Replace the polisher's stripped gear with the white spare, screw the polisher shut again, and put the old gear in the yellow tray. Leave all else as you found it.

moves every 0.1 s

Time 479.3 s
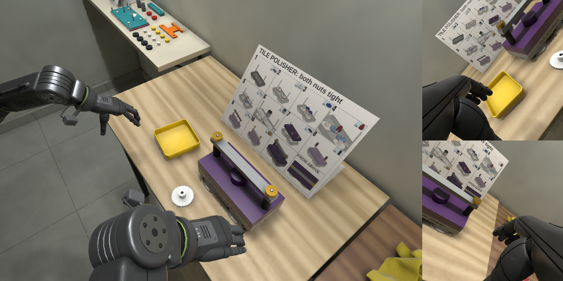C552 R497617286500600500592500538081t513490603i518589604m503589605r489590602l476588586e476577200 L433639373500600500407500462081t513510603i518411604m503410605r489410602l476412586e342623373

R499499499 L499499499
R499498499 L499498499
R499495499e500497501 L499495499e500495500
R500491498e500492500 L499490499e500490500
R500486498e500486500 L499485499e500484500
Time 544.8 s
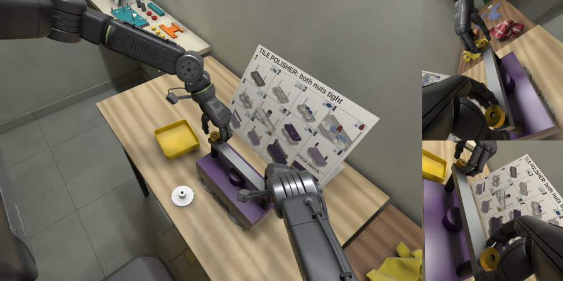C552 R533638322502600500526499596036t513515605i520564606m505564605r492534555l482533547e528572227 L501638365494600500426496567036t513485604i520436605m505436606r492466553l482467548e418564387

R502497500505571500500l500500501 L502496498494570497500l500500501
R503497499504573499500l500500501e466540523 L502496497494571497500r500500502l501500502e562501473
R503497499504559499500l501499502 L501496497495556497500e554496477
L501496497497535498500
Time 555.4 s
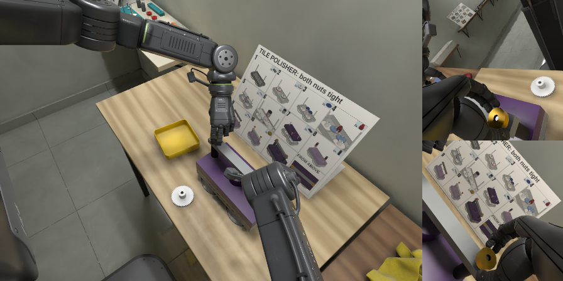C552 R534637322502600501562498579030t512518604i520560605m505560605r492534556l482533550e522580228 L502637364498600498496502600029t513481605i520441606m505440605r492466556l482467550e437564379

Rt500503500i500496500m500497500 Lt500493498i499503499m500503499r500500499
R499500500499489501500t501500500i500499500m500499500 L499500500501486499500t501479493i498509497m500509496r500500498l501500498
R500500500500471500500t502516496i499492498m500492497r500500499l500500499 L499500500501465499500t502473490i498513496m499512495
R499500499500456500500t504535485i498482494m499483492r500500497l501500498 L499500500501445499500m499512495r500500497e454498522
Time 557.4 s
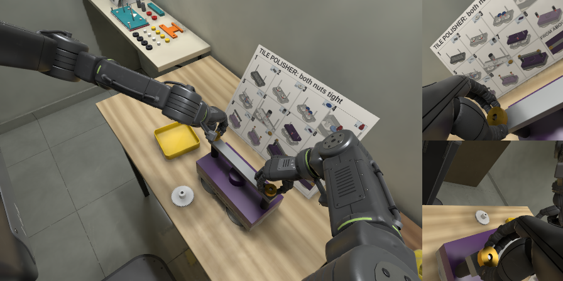C552 R534637323500600500406500534022t512523604i520557605m505557605r491536548l481535544e530566255 L502637364500600500434500425022t514478604i520443605m505443604r491464547l482465543e415582375

Rt501519494i498488496m500490496 Lt501472489i499515495m499514495
Rt501514496i498490497m500492497 Lt500477492i499512496m500511496
Rt500509498i499493498m500495498 Lt499484495i499509498m500508497
Rt500504499i499497499m500497499 L499499500t500492498i499504499m500504499
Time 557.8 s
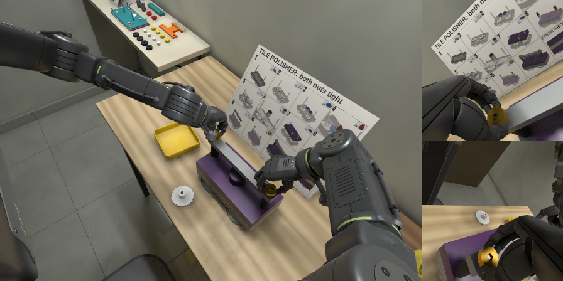C552 R534637323500600500406500534023t512522604i520558605m505557605r491536547l481535543e530566255 L501637364500600500434500425023t514478604i521443605m505443605r491464547l482465543e415582375

R499498498t500501500i500499500m500499500 L499498500t500499500i499500500m499500500
R498497498500507500500t500499500i500501500m500501500 L499498500500510500500t500501500i499499500m500499500
R498498498500519500500t500499500i500501500m500501500 L499498499500525500500t500501500i499498500m500498500
R498498499500530500500t500498500i500502500m500502500 L499499499500539500500t500501500i500498500m500498500
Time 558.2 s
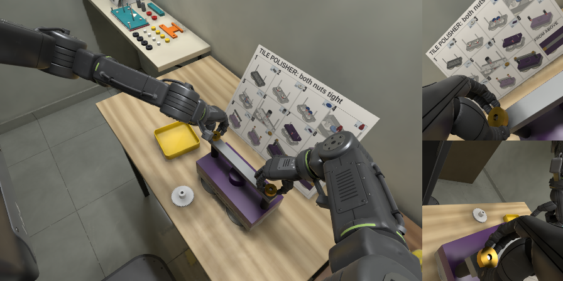C552 R534637323500600500410500544027t512520604i521560605m505559606r491536547l481535543e530566252 L502637364500600500424500435027t515481605i520441605m505441605r491464547l482465543e414581377

R498499499500536500500t500497500i499503500m500503500 L498499499500547500500t499502500i500497500m500497500e485473523
R499499499500531500500t501494500i499505500m500505500r500499503l500500501 L498499500500541500500t499506500i500495500m500496500r500500501l500500502
R499499499501521500500i500503500m500503500l501498504 L499498501500527499500t499505500i500497500r500502505l500502504
Rt501497500i500501500l501499503 Lt499503500i500498500m501498500r500501504l500501503
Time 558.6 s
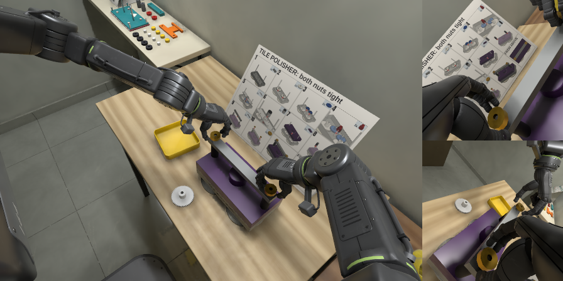C552 R534637323501600500428501569036t512515604i520564606m505563606r491535550l482533545e531566243 L501637364500600501405500469036t514485605i520437605m505437605r492465550l482466546e410574383

Rr500498503l501498503 Lr500502506l501502504
Rr500498503l501499502 Ll501501503
Rl501499502 Lr500501504
Rr500500502
Rl500500501 Ll500500501
Rr500500501l500500501
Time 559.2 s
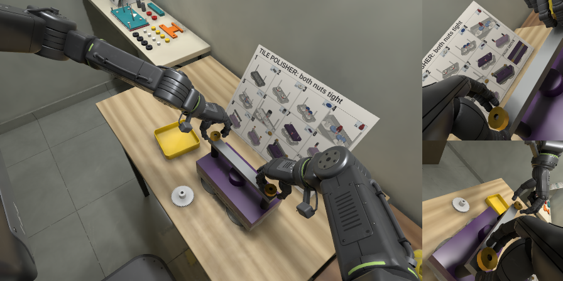C552 R534637322500600500429500571036t513515604i520564606m505563606r492533554l482532549e531567242 L501637365500600500404500472036t513486605i520437605m505437605r492466555l482467550e410573383

R499498499r500500501
Rl500500501
Rr500501501
Rl500501501
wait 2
R499500499t500503500i500496500m500496500 L499500499t499496500i500503500m500503500
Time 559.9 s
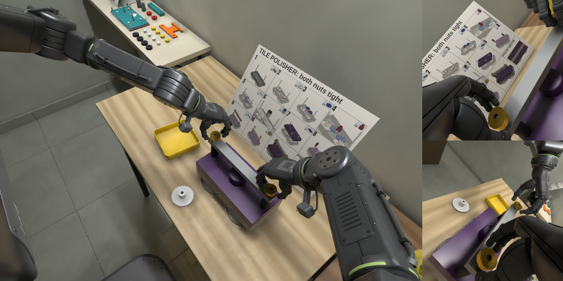C552 R534637322500600500429500570036t513515604i520563606m505563606r492534555l482533550e532566242 L501637365500600500404500472036t513485605i520437605m505437605r492466555l482467550e410573383

R499501499t500505500i500494500m500494500 L499501498500501500500t499495500i500505500m500505500
Lt500495500i500505500m500505500
R499500499500498500500t500504500i500496500m500496500 L499500499500498500500t500495500i500504500m500504500
R499500499500488500500t500499500i500499499m500499499 L499500499500484500500t501488497i499506499m500506498r500500499
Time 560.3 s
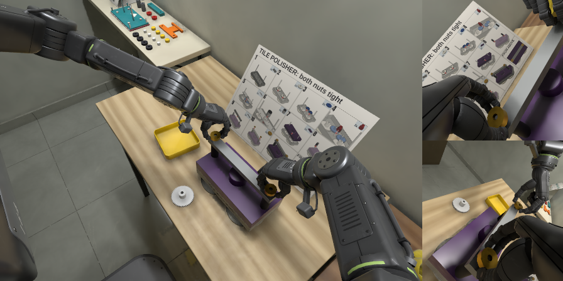C552 R534637322500600500428500570026t513519604i520558606m505558606r492534555l482533550e531567242 L501637364500600500404500471026t513480605i520441605m505441605r492466555l482467550e410573383

R499500499500476500500t501512497i499493498m500493497r500500499l500500499 L499500499500469500500t503471488i498515495m499514494r500500498l500500498
R499500499499467500500t503527491i498485496m500486494r500500497l500500498 L499500499500457500500t506458477i497522491m499521489r500500497l501500498
R499499499499464500500t504537483i497480493m500480491l501500498e494496539 L499499500500454500500t505463481i498520493m499520491e519524478
R499499499500472500500t502529488i498484495m500484494l501500498 L499499500501464500500t505465483r500500498l501500498
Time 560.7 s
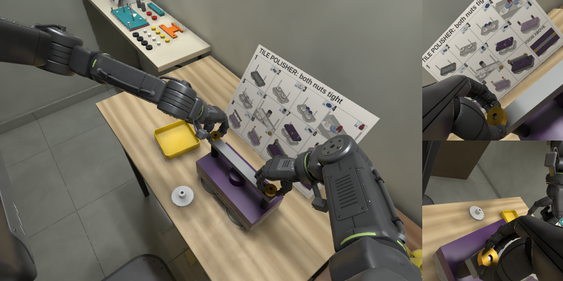C552 R534637322500600500410500543022t514522604i519556605m506557605r492534553l482533548e530567250 L501637364500600499424500435021t512477604i521444605m506443604r492467553l483467548e413580378

Ri498484495m499484494r500500498l501501498 Lt505469486i497516495m499516494r500500498
R499499499500493500500t501523492i499487496m498487495r500500498 Lt505476491i497512496m499512496r500500498l500500498
Rt500516495i499490498m499490497r500500498l500500498 Lt504483495i497508498m499508498r500500498l500500498
R499499499t500511497i500493498m500492498r500500498l500500498 L499499500500499500500t503488497i498506499m500506499r500500498
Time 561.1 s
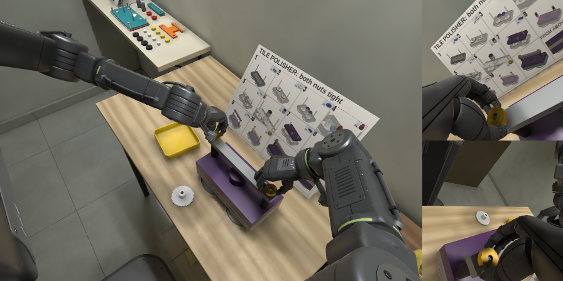C552 R534637322500600500406500534023t513522604i520556605m505557605r492534551l482534546e530566254 L501637364500600500433500426022t512478604i521443605m505443605r492467550l482467545e415582375

Rt499508498i500494498m500494498r500500498 Lt502491498i498505499m500504499r500500498l500499498
Rt499505499i500496499m500496499 Lt501494499i499503499m500503499l500500499
R499498499501500498500t500502500i499499500m500499500r500500501 L499499499499500502500t500497500i500501500m500501500r500500501
R499498498502503497500t500501500i499501501m500501500l500500501 L499498499497503504500t500499500i501500500m500499500l500500501
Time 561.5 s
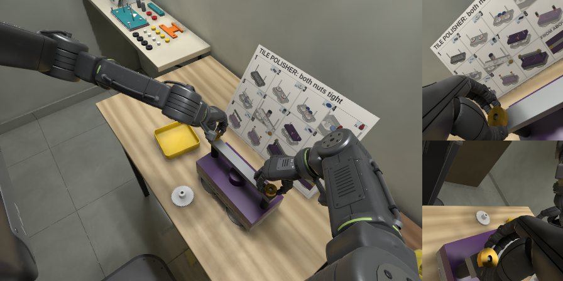C552 R534637322501600500406501534025t513520604i520557605m505558606r492534550l482534545e530566254 L501637364499600500433499425025t512479605i521442606m505442605r492467550l482467544e415582375

R499498498502521497500t500500499i499501500m500501500 L500498499497521503500t500500499i500499500m500499500l500500501
R499499499502542498500t500499500i500502500m500502500 L500499499497543502500t500501500i500499500m500498500
R499499499503558500500t500498500i500502500m500502500e508499448 L499499499497560500500t500502500i500498500m500498500e483468528
R499498499503566501500t500494500i500505499m500505499r500500501l500500501 L498499499497568499500t500506500i500495500m500495500r500500501l500500501
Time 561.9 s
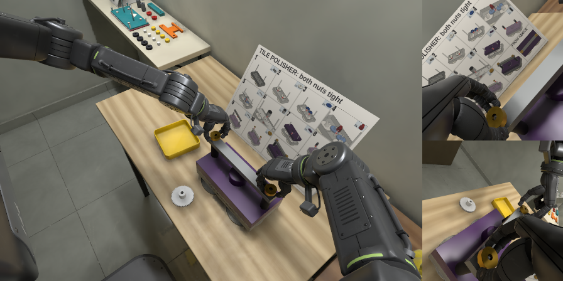C552 R534637322505600500428503569029t513519604i520560606m505561606r492534551l482534546e532566243 L501637364495600498408494461029t513481605i521440606m505439606r492467551l482467545e413577380

R499498498504567502500t500495500i500505499r500500502l500499502 L498498500496569497500i499494500m500495500r500500503l500500502
R497498499504565502500t500497500l500499503e497505461 L499498501496566497500t500504500i499497500m500496500l500500503
R496498500505562502500i500501500m500501500r500500502l501499502 L500497503496563496500t500501500m501499500r500499503
R496497501505560502500r500500502 L501496504497561496500m501501500r500500502
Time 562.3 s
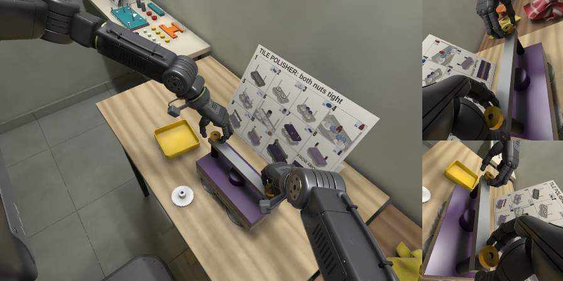C552 R534637322503600499490502599037t513515604i520565605m505564605r492534553l482533548e532566231 L500638364493600498406494532038t513486604i520436606m505435606r492466554l482467548e414565388

R497497502506561501500l500500501 L502496503497561496500l500500501
R499497501505564500500i500499500r500500502l500500501 L502496501496565496500r500500501l500500501
R500497501505568499500 L502496498495569496500
R502497500504571499500l500500501 L501496497494572497500l501500501
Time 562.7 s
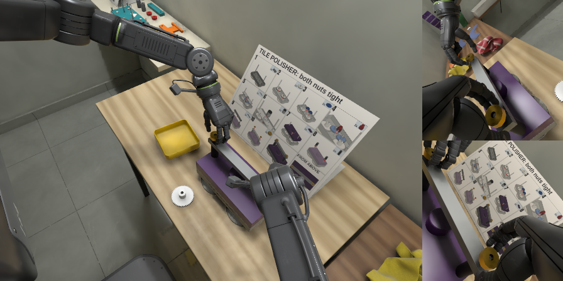C552 R533637322502600500554499584037t513515604i520564605m505564605r492534555l482532549e524578227 L501637365495600500448498586037t513486604i520436606m506436606r492466555l482467549e423565385

R502497500504565499500 L501496496494565497500e560499473
R501498499503546499500 L500497496496545498500e545494481
Le527495489
L499498498
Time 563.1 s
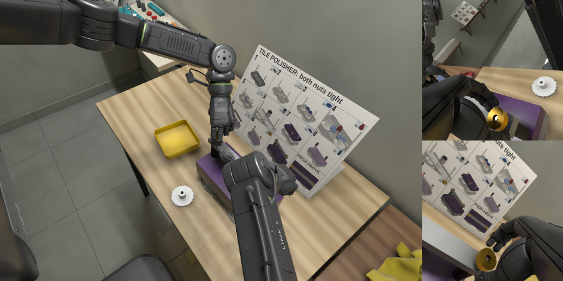C552 R534637322502600502587497550037t513515604i520564605m505564605r492534555l482532550e515588233 L502637364497600497494503600037t513486604i520436606m506436606r492466555l483467550e437565379

hold
L499499499500501501500
hold
hold
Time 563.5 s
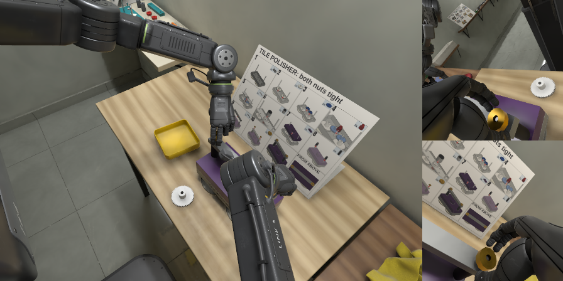C552 R534637322503600502588496548037t513515604i520564605m505564605r492534555l482532550e514589233 L501637364496600497495503600037t513486604i520436606m506436606r492466555l483467550e438564378

hold
hold
R499500500499501502500t500504500i500496500m501496500 L498500500502500498500t500495500i500505500m500505500
R499501500498501503500t500505500 L498501500503501496500i500506500m500506500
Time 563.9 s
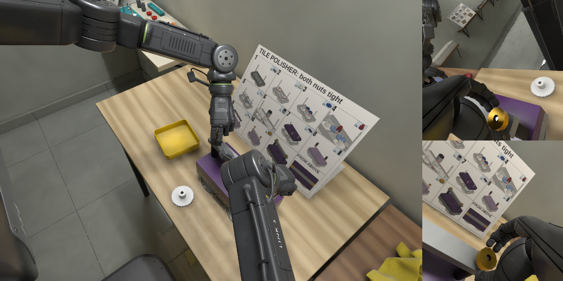C552 R534637322502600501588497548033t513516604i520562605m505562605r492534555l482532550e514589234 L502637364497600498495502600032t513483605i520438606m506439606r492466555l483467550e438564378

R500501500498500503500i500496500m500495500 L498502500503500496500t500495500i500506500m500506500
R500501500498496502500t499504500i500496500m500495500 L498501500502496497500t500496500i500504500
R500500500499478501500t499500500i500501500m499500500 L499500500501478499500t501488497i499507498m499506497r500500499
R500500500499458500500t501515496i499493498m500493497r500500499l500500499 L499500500501457500500t503473490i498514495m499514494r500500498l500500498
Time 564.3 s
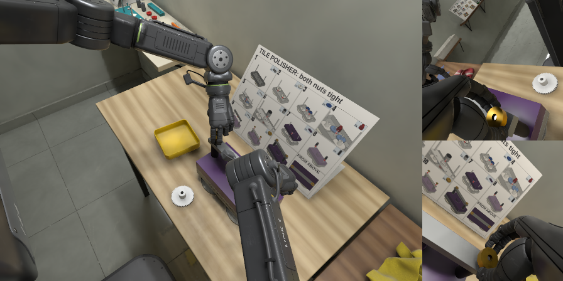C552 R534637323500600499582501557027t513519604i520559605m505559605r492534555l482532550e515588234 L501637365500600500485500599024t512479604i520443605m505442605r492466555l483467550e435565380

R499500499500442500500t504535485i498483495m499484493r500500498l501500498e530467477 L499500500501440500500t505463482i497520492m499519491r500500497e452497522
R499499498500434500500t507548470i497475490m499476488 L499499500500432499500t504467485i498518494m499517493
R500499498501435501500i497476490r500500497l501501498 L499499500499433498500i498519494m499518493r500500498l500500498
R501499499501440501500t505543473m499476488l501500498 L499499500499437498500t503472488i498517495m500516494r500500498
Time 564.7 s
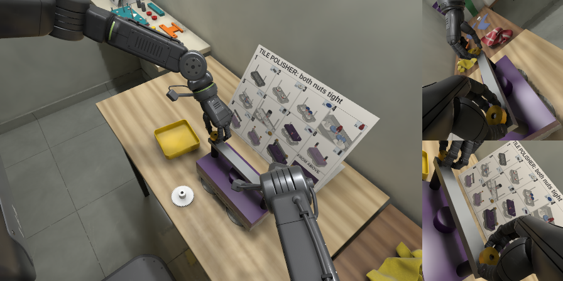C552 R533638322500600498527502596021t514524604i521556605m506558604r492534553l483533548e525577228 L501638365498600502425497566021t514476604i522443605m503443605r492466552l482467547e420563387

R501499499501443501500t504538479i497479492m499480491r500500498 L499499498498440498500t501480493i497513497m501512496r500500498l501500498e474499506
R502499499501444501500t503531486i496484495m498483494r500500498l500500498 L499499498498441498500t499487497i497509498m501508498r500500498l501499498
R502499499501443501500t503525491i496489497m498487496r500500498l500500498 L499499498499440497500t498492498i498507498m501506498r500500498
R501499500501439501500t501516495i498492498m500491498r500500498 L500499499500436497500t498494499i498505499m501504499r500500498l500500498
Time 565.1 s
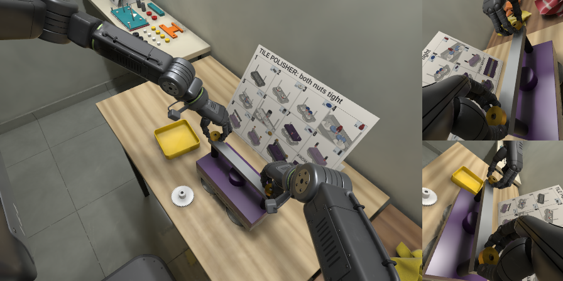C552 R534637322501600498467503594022t515523604i520557605m504558605r492534550l483533545e531568232 L501638364498600500400498508023t512478604i521442605m505442605r492467550l483466545e413565388

R500499500502434501500t499509498i499495499m501494499r500500498l500500498 L500499500501431497500t500496499i499504499m501504499r500499498l499500498
R500499500502431502500t498506498i499496499m501496499r500500498 L500499501502427498500t501497499m500504499r499499499l499499499e507544468
R499499500501433502500t497504499i500497499m500497499r500501498l500501499e492495564 L500499502502429498500t502493498i499507498m500507498
R499496500501450502500r499501499 L499496501502447498500t501488497i498509498m500509497r499499500
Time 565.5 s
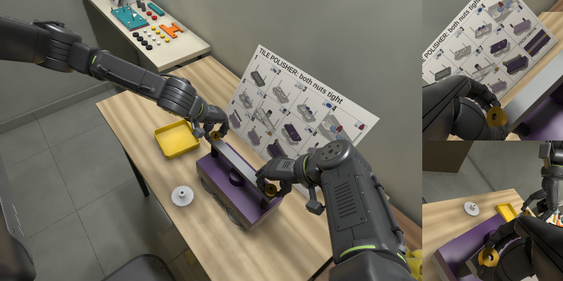C552 R534637322501600500413501550024t514522604i520557605m505558605r492534548l482533544e530568247 L501637364499600499421499439024t513479604i520443605m505443605r491466548l481465543e412578379

R499494500500470501500t498509498i499494499m500493498r499502500l500501500e498489532 L499494500502468499500t501480494i498512497m500511496
R499493500t500519494i498490497m500489496 L499493500t502473490i498515496m499513495r500499499
Rt502530488i498485495m499484493l500501500 L498495499501495500500i498514496m499512496r500499499
Rt502529488m499485494 Lt502477492i498512496m500510496
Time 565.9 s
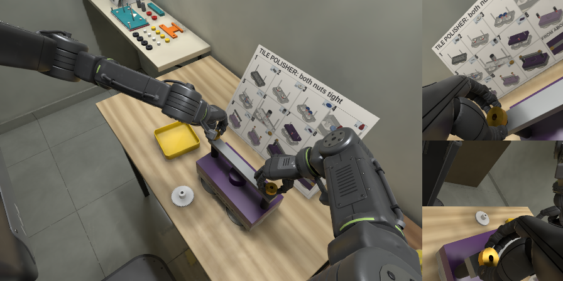C552 R534636322500600500406500534022t513522604i520556605m505558605r491536548l482534544e530566254 L501636364500600500434500425022t513478604i521444605m504444605r491464548l481465543e415582375

R499498499t502528489i498486496r500501499 Lt501481494i498510497m501508497r500499499l500500499
Rt502526490i498487496 Lt501487497i498507498m501506498
Rt501523492i498489497m500488496l500500499 Lt500491498i498506499m500504499
R499497499500501500500t501516495i499492498m500491497r500500499 L498498501t500495499i499504499m500503499
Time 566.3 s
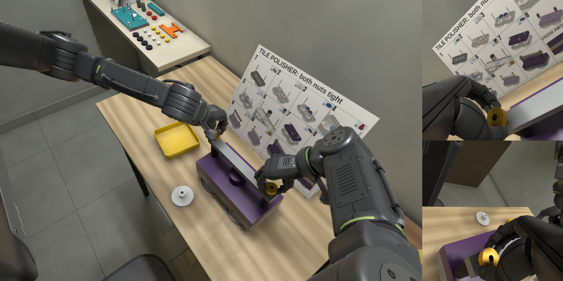C552 R534636322500600500406500533022t513522604i520556605m505558605r491536547l482535543e530565254 L501636364500600500434500425023t513479604i520443606m505443605r491464547l481465543e415582375

R500484497500507500500t500513497i499494499m500493498 L492489507500504500500t500496499i499503499m500502499r500500501l501500501
R500473495500516500500t500510498i499495499m500494498 L484484516500508500500t500497499i499503499m500501499r500501502l501501502
R502475491500527500500t500508498i499496499m500495498 L476500524500512500500t499497499r500501503l501501503
R502486488500537500500t501507499i499498500m500496499 L472526527500514500500t500492498i499504499m500503499
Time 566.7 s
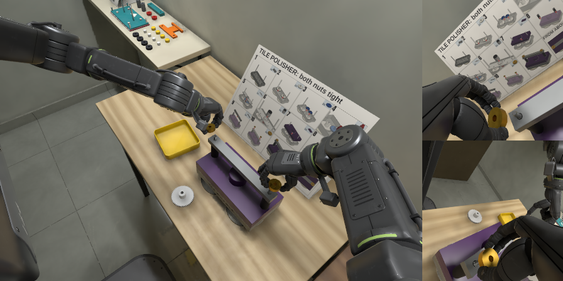C552 R535630321501600499414501550024t512521604i520556605m506558605r491536547l482535543e533563247 L497634370500600500428500431025t512481604i520443605m505443605r491465549l482466545e410579379

R503497486501544500500t501505499r500500501l500500501e507496452 L478553521500511500500t501483496i499508498m500506498e479502500
R504502486501547500500t501508498i500497499m499495499 L486570512t502473491i499514496m500512496e494514488
R504504485501548501500t501509498i500496499 L494578505t504467487i498517494m499515494r500500499l500499499e508523479
R504505485501548501500t500508498 L497581500t503471488m499514494r500499498l500499498e515528472
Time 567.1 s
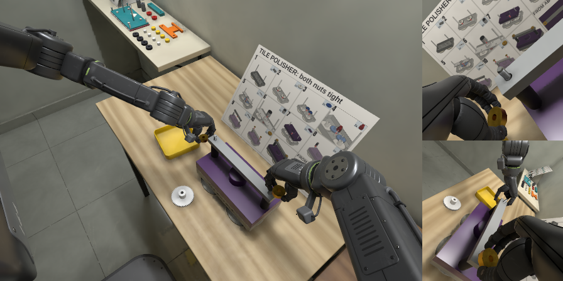C552 R536630317501600499449502586024t513521605i520557605m505558605r491536548l481535543e534561232 L493655374500600500423500436022t512478604i520444605m505444605r491465550l482466545e406582377

R504505485501548501500t500511498i499496499m500494498 L498573499t503475491i497514495m499513495e518527471
R503504485501548500500t500512497i499495499m500493498r500500499 L498561498t502482494i498511497m500509497r500499498l500500498e518523473
R501504486502548501500i499494499l501500499 L498544498t501487497i499508498m501507498e515517478
R501506487502548501500 L498530498t501490498i499507499m501505499e512511484
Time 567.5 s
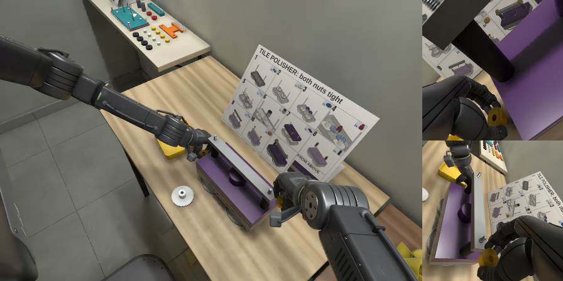C552 R538632312500600498498502600023t513521605i520556605m505558605r492536547l482535543e534559222 L493674374500600500423500437023t512479604i520443605m505444605r492464547l482465543e411589369

R502512488502548500500t501510498i499495499m500494498 L499517499t501493498i499505499m501504499
R504522487501547499500t501508498i500497499m500495498 Lt501494499i499504499m500503499l500500501
R505542489501542499500t500506499m500496499r500500501l500500501 Lt501495499i499503499m500502499r500501501
R504562491501536499500t500505499i500498499r500500502l500500502 Lt501496499m500501500r500501502l501500502
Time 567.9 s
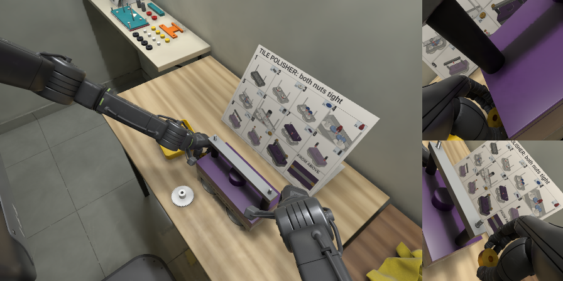C552 R539641308499600499545501589024t513521605i520556605m505558605r492536548l482535543e528568217 L493677374500600500423500437024t512480604i520443605m505444605r492464548l481465543e412590367

R503578492501529499500r500499502l500499502 Lt501493499r500501502l501501502
R501584493500523499500t500506499r500499502 Lt501489497i499506498m500504499
R500579494500517499500t500508498i499497499m500495498 Lt501483496i499508498m500507498l500500499
R499569494499512499500t500510498i499496499m500494498r500500499 Lt501481495i499509498r500499498
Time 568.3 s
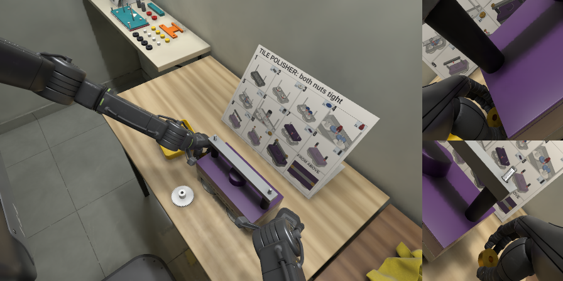C552 R540665307499600500565500576024t513521605i520556605m505557605r492535550l482534545e518583222 L493677374500600500423500437023t513479604i520444605m506444605r492465549l482466544e412590367

R498552495499508499500t501511498r500501498l500501499 Lt501480494i499510497m500508497
R498535497t501513497i499495499m500493498 Lt501482495l500499499
R498520498t501514496m500493497 Lt501485496i499508498m499507498
Rt500512497r500501499l500501499 Lt501487497i499507498m499505498r500500499
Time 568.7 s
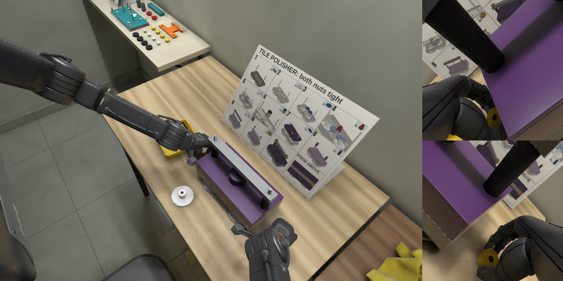C552 R540677306500600500569500573023t513522605i519557605m505558605r492536548l481535544e512590228 L493677374500600500423500437023t512479604i520444605m505444605r492464548l482465543e412590367

R499504499500500500500t500510498i500495499m500494498 Lt501489498i499505499m500504499
Lt501491498m500503499
Rt500511497m500493498 Lt501492498i499504499
Lt501494499i499504499m500502499r500500501
Rt500508498i499497499m500495498 Lt500495499i499503499l500500501
Rt500503500i500499500m500498500 Lt500498500i500501500m500501500r500500501l500500501
R500501499500501500500t500499500i500501500m500501500 Lt500501500i500499500m500499500r500500499l500500499
Rt500499500i500501500m500502500 Li500499500l500500499
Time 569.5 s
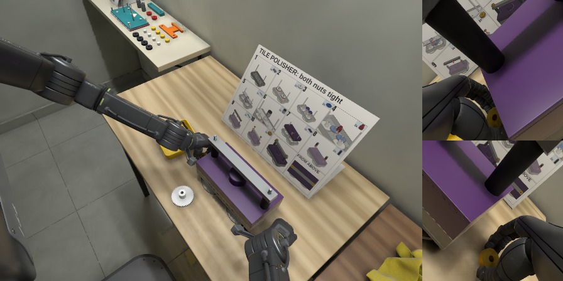C552 R540677306500600500569500572025t513520605i520557605m505558605r492537547l481535543e511590228 L493677374500600500423500437025t512481605i520443605m505443605r492464548l481465543e412590367

R499501499500500500500t500498500i500502500m500502500 Lt500502500i500498500m500498500
Rt500498500i500503500m500502500 Lt500502500i500498500m500497500
R499497499500500500500t500494500i500506500m500505500r500499501l500499501 L499496499500501500500t500506500i500493500m500494500r500500501l500500501
R499483500t500490500i500508500m500507500r500500503l501498504 L496480499t500508500i500492500m500492500r500502503l501501503
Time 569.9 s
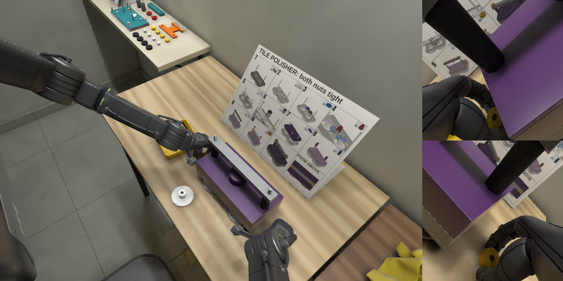C552 R540677306500600500569500572031t513518605i520561605m505561605r492536547l481535543e511591228 L493677374500600500423500437031t512483605i520439605m505439605r492464547l481465543e412590367

R499466501t500492500r500499504l500499503e515486487 L490460500500503500500t500505500r500502505l501503504
R497446503t500497500l501499504 L474444501500507500500r500501503l500501503
R495432505r500498504l501499503 L457435502500513500500r500500502l500500502
R494423507 L443432502500517500500r500500502l500500501
